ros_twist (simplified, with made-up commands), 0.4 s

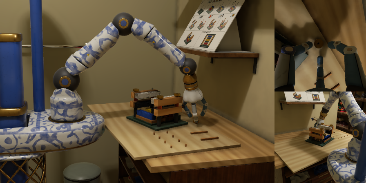R 638 -74 52, 30 18 -94, 56 -83 2, 46, tips 0 -31 147, 27 15 147, -27 15 147. Base. Camera -7 -1385 445, 26 95 -20, 97 -26 3

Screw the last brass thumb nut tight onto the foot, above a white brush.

twist: {linear: {x: 0.007, y: 0.015, z: -0.030}, angular: {x: -0.24, y: 0.29, z: -0.02}}
gripper: {position: 0.045}
thumb: {thumb_x: 0.000, thumb_y: 0.004, thumb_z: 0.000}
index: {index_x: 0.000, index_y: 0.000, index_z: 0.000}
middle: {middle_x: 0.003, middle_y: -0.001, middle_z: 0.001}
cmd_vel: {linear: {x: 0.000, y: 0.000}, angular: {z: 0.000}}
